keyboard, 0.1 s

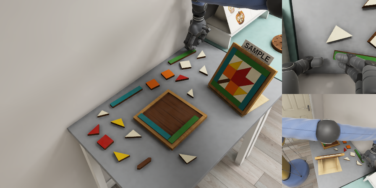R 261 1019 1284, 1 100 0, -77 0 -64, 34, tips 0 -26 158, 15 25 160, -15 37 178. Base. Camera 1045, -4 74 67, 100 6 0

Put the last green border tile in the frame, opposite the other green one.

> d5 s6 x1
